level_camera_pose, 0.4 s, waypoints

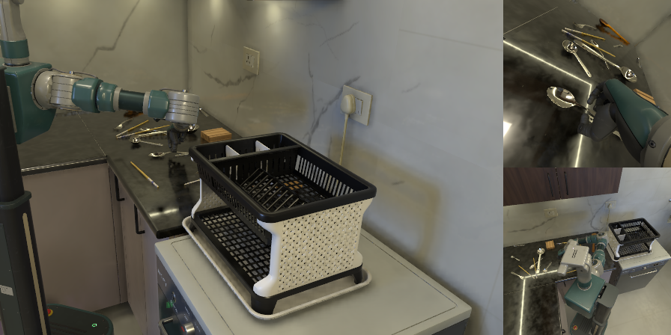R -293 739 1784, -9 100 -3, -35 -1 94, 11, tips 18 28 107, 18 66 108, 6 44 74, -10 40 66, -21 39 59. Base. Camera 761, 2 41 91, 100 -4 0
R427685696491600497465499594011t500500500i500500500m500500500r500500500l500500500 B500500500

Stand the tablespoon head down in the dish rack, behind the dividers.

R425686697492600497463500593011m500500499
